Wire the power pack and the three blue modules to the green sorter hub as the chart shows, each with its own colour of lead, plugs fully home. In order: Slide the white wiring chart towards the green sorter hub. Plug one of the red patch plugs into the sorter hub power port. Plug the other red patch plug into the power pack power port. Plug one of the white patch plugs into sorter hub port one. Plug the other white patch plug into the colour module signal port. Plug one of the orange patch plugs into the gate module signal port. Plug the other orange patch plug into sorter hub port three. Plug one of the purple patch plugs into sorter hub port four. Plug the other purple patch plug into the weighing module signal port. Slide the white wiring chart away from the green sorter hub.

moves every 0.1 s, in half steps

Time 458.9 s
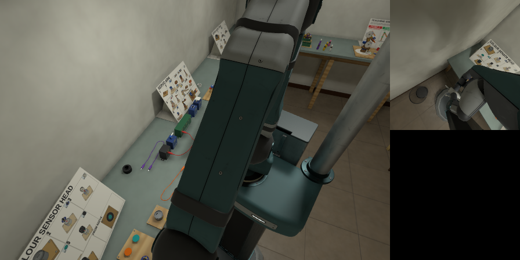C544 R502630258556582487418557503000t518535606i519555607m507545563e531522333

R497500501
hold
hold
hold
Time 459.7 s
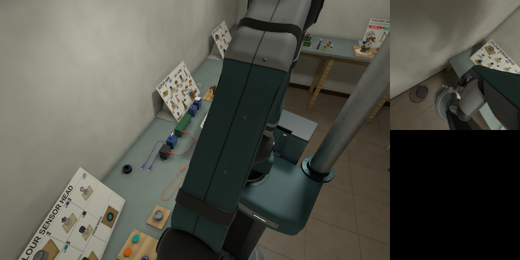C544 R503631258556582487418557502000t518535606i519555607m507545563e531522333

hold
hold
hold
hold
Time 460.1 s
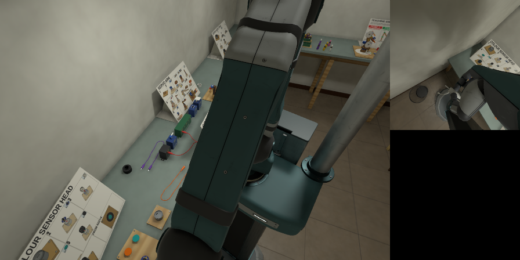C544 R503630258556582487418557502000t518535606i519555607m507545563e531522333

B498500500
B492500500
B483500499
B474500498
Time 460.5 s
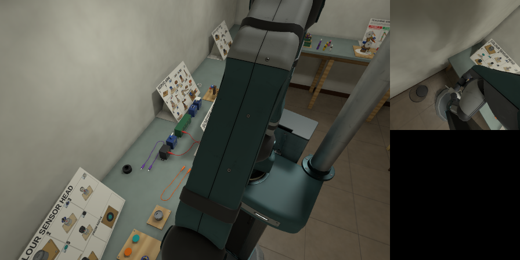C544 R505631260556582488418557502000t518535606i519555607m507545563e533522336

B466500496
B459500496
B452501496
B445501497
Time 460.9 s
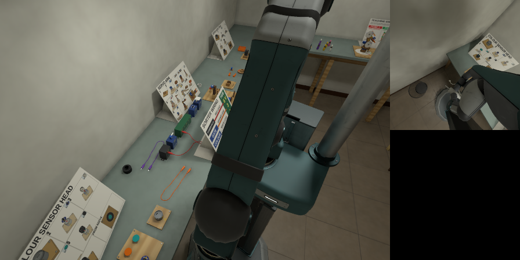C544 R515631273556582487418557502000t518535606i519555607m507545563e544522349

B440501499
B435500500
B432500500
B430500499
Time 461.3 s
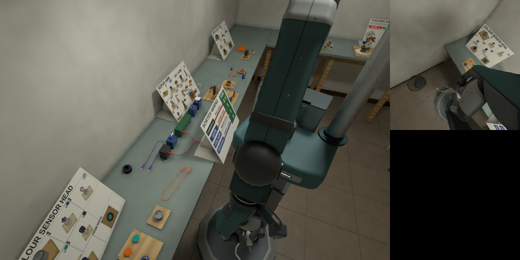C544 R532630295556582487418557502000t518535606i519555607m507545563e561522370

B428501499
B428501500
B428500501
B430500502
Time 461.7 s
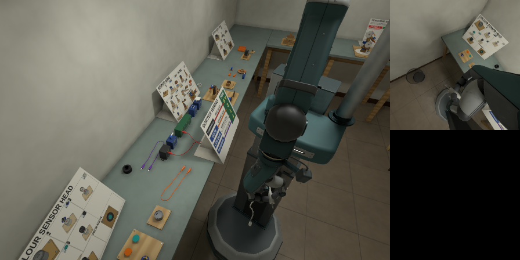C544 R551631319556582487418557503000t518535606i519555607m507545563e580522394

B433500500
B437500500
B442500500
B448500500
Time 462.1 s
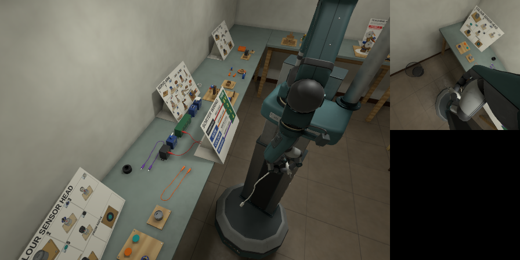C544 R569630340556582487418557502000t518535606i519555607m507545563e597522415

Ri505480481 B454500500
B461500500
B469500500
B477500500
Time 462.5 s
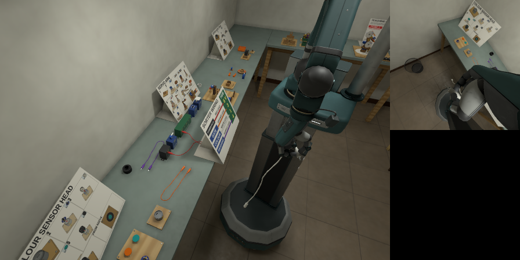C544 R580630354556582487418557502000t518535606i519555607m507545563e608522429

B486500500
hold
hold
hold
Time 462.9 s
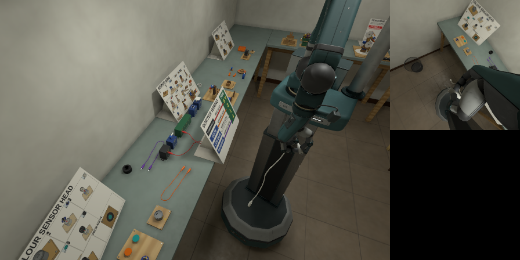C544 R581630356556582487418557503000t518535606i519555607m507545563e610522431

hold
hold
hold
hold
